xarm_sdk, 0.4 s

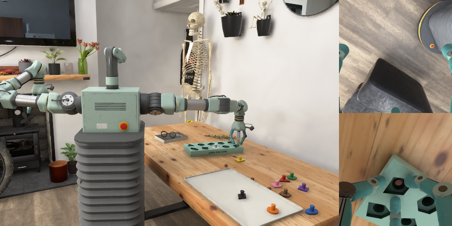R 293 -759 62, 0 0 -100, -27 96 0, 33, tips 0 -25 147, 21 12 146, -21 12 146. L 277 457 287, 0 0 -100, 0 -100 0, 142, tips 0 82 147, 71 -41 147, -71 -41 147. Base. Camera -1353 -188 609, 98 -7 -21, -7 -100 2
right.set_servo_cartesian([293.2, -759.2, 62.2, -179.8, 0.1, -164.4])
right.set_gripper_position(196)
right.move_thumb(0.0, -25.0, 146.6)
right.move_index(20.9, 12.0, 146.4)
right.move_middle(-20.9, 11.8, 146.3)
left.set_servo_cartesian([276.9, 457.2, 287.2, -179.9, 0.1, 0.0])
left.set_gripper_position(850)
left.move_thumb(0.0, 82.0, 146.6)
left.move_index(71.1, -41.0, 146.5)
left.move_middle(-71.1, -41.0, 146.5)
base.move(0.0, 0.0, 0.0)

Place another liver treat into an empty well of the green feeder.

right.set_servo_cartesian([226.1, -721.4, 73.0, -179.9, 0.1, -164.4])
right.set_gripper_position(127)
right.move_thumb(0.0, -21.0, 145.9)
right.move_index(17.4, 10.3, 145.7)
right.move_middle(-17.5, 10.5, 145.6)
left.set_servo_cartesian([276.4, 457.1, 287.3, -179.9, 0.1, 0.0])
